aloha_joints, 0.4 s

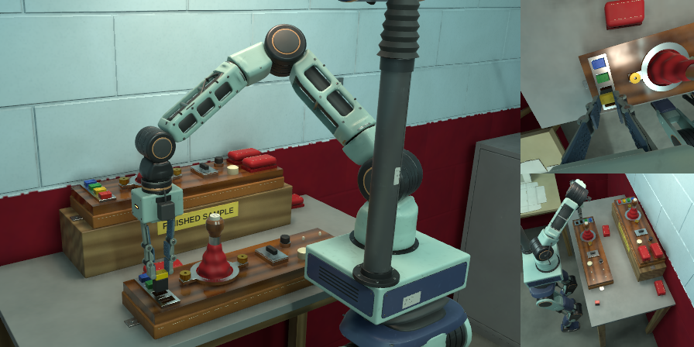R joints -18 45 53 103 -43 56 89, 304 408 135, 0 -1 -100, 1 -100 1, 29. Torso joints 399. Base. Camera -780 907 751, 77 -55 -32, -57 -82 3
[-0.309, 0.786, 0.927, 1.792, -0.755, 0.970, 1.549, 0.21, 0.399, 0.000, 0.000, 0.000]

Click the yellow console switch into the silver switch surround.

[-0.310, 0.791, 0.923, 1.791, -0.758, 0.967, 1.547, 0.15, 0.399, 0.000, 0.000, 0.000]
